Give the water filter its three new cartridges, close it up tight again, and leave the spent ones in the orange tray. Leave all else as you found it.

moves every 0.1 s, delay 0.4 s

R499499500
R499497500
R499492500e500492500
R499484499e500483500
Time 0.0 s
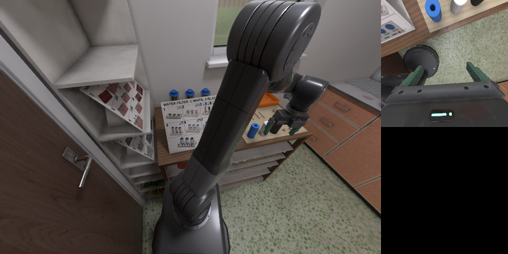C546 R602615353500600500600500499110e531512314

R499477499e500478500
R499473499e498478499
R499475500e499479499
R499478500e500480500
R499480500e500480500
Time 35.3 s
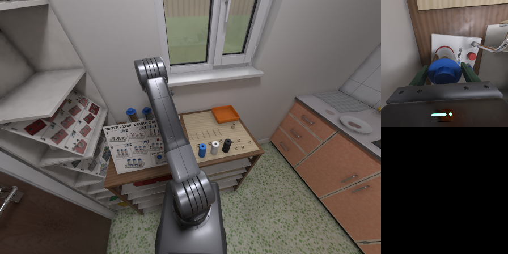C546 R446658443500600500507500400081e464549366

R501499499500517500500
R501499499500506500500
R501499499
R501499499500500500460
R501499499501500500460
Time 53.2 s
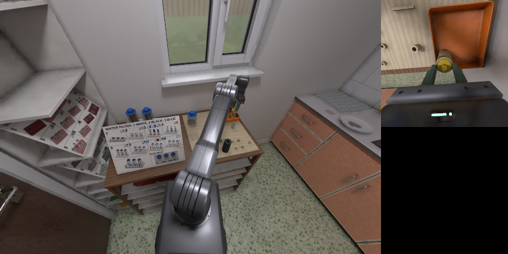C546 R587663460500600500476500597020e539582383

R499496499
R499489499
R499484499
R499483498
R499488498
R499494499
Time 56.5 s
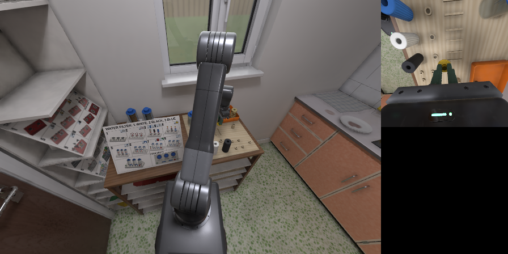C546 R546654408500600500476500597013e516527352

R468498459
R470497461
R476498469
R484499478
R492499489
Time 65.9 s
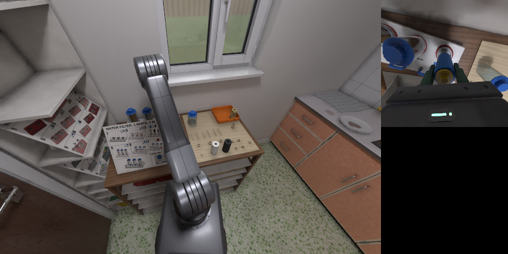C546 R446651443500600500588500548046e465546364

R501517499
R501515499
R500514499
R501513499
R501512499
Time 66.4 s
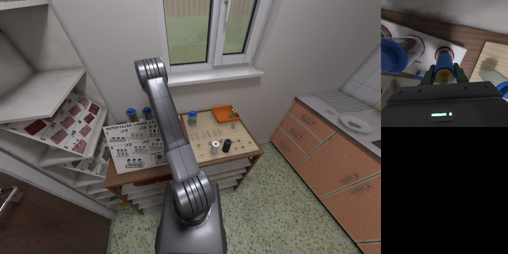C546 R446660443500600500588500548046e464550367

R501506499
hold
hold
R501501499499500500514
hold
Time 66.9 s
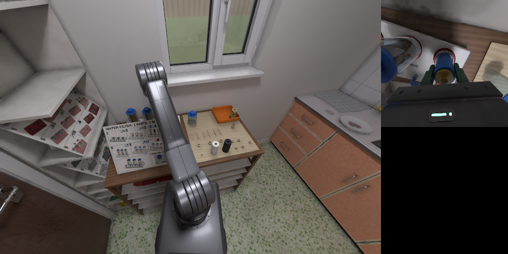C546 R446667443500600500588500548046e463554369

hold
hold
R501498499
R501487499
R501474499
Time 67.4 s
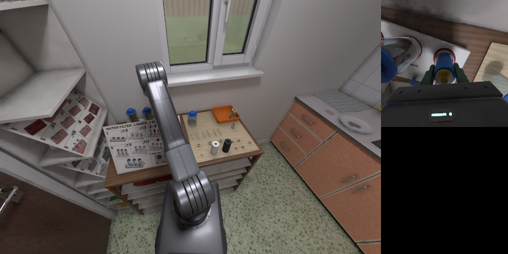C546 R446667443500600499588500548060e463554369

R501459499
R502451499500500500534
R510451499
R521459499
R535474499
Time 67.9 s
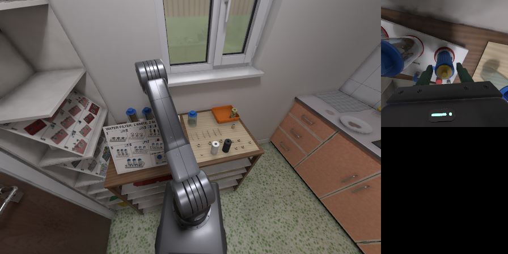C546 R446657443500600499588500548060e464549366

R544489498
R550501498
R553508498
R554512498
R554512498
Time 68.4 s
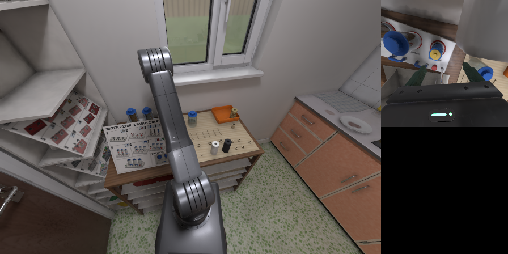C546 R460640443500600499588500548094e473539361

R554512497
R551511498
R541509498
R528506498
R514503498
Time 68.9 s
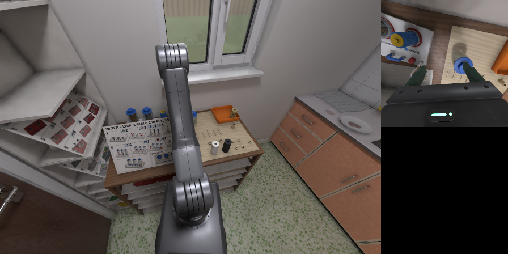C546 R489646442500600499588501548094e487538364

R504500499
hold
hold
hold
hold
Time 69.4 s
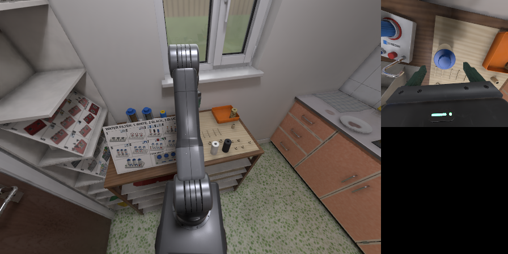C546 R502649442500600499588500548094e493539365

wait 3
R500512499
R500525499
R500536499
R500539499
R500533499
R500522499
R500510499
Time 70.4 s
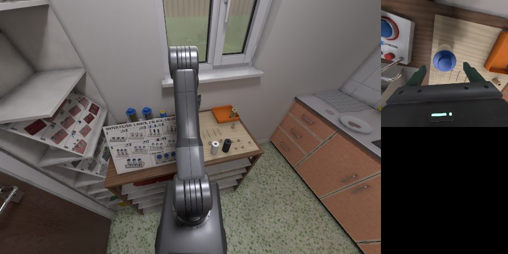C546 R502654442500600499588500548094e493541368

hold
hold
R500499499501500500460
R500499499501500500460
R500499499500500500460
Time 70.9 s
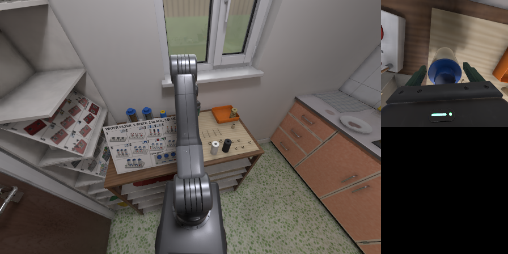C546 R501669442500600499588500548094e492549374

hold
hold
R501500499500500500460
R500500499500500500490
R500500499500500500490
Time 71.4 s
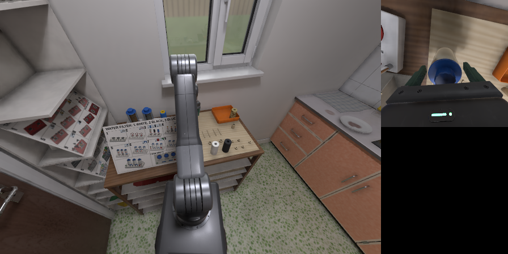C546 R501669442500600500588500548091e492549374

R500498499500500500490
R500488499
R500477499
R500472499
R501475499
R501484499
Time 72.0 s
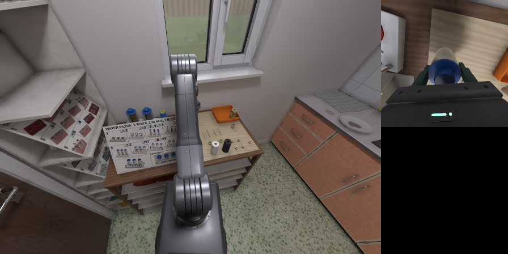C546 R501669442500600499588500548071e492549374

R500494499
hold
hold
R492492499
R482485499
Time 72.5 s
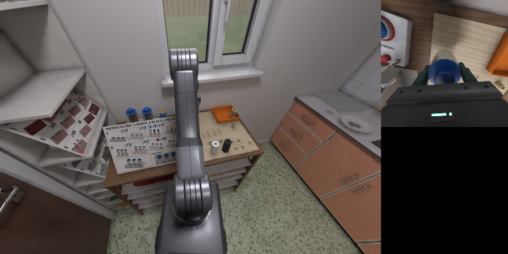C546 R502658442500600500588500548071e493543369

R471477500
R463472500
R459469500
R459468500
R459469500
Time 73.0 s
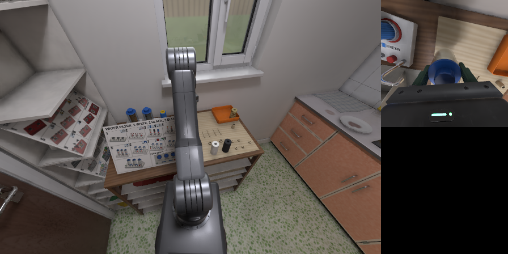C546 R494653442500600500588500548071e489540366

R459469500
R459470500
R459473500
R457484500
R456495500
